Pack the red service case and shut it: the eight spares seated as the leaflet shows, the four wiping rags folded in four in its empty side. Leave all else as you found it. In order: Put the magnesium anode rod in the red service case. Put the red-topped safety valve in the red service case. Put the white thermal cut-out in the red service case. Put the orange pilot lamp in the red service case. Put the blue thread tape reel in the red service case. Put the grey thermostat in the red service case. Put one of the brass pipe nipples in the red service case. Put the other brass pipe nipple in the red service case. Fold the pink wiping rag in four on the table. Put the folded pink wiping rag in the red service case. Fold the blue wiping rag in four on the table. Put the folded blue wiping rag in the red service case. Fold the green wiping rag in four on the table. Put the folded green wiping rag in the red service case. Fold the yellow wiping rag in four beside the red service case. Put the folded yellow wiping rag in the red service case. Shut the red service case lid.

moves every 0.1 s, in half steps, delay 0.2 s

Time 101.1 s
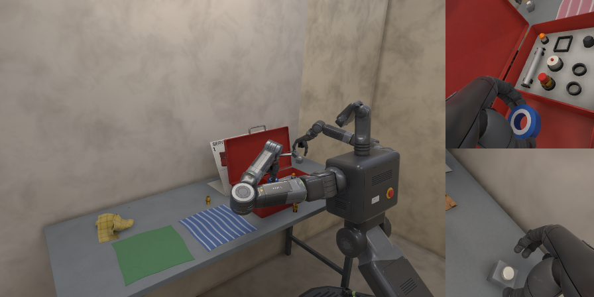C520 R628682723500600500426500567054t515512625i524581626m506582626r490541566l479539559e708649663 L564667593500600500488500401046t515485624i524424626m506423625r490458556l478458551e518646507

L589500541
L588500539
L588502537
L588502539t502485498r500499499
L588500539
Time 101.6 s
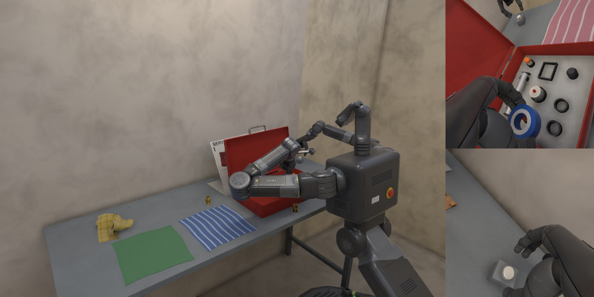C520 R628682723500600500426500567054t515512625i524581626m506582626r490541566l479539559e709649663 L586668603500600500488500401046t515485624i524424626m506423625r490458556l478458551e519649539

L586506537
L581514535e552494593
L572532531e548506573
L560550528
L545558520
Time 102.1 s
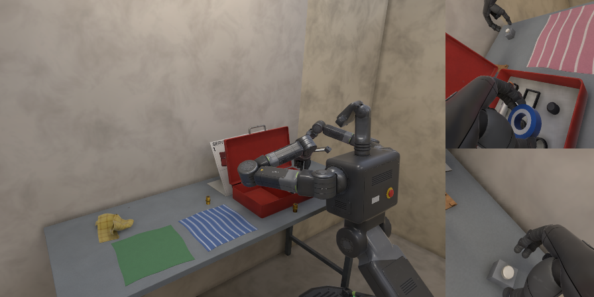C520 R628682723500600500426500567054t515512625i524581626m506582626r490541566l479539559e709649663 L605670612500600500488500401046t516485624i524424626m506423625r490457556l478458551e530648568

L531550512
L518532505
L509514502
hold
hold
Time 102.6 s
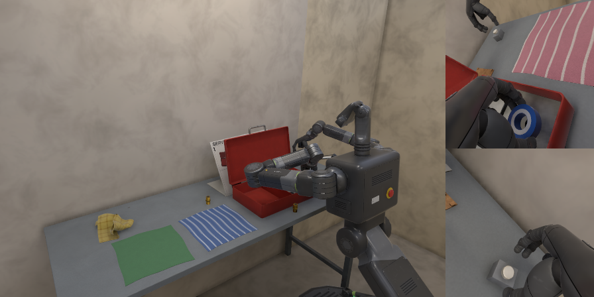C520 R628682723500600500426500567054t515512625i524581626m506582626r490541566l479539559e709649663 L616682618500600500488500401046t516485624i524424626m506423625r490457556l478458551e538654577

hold
hold
hold
L495498497
hold
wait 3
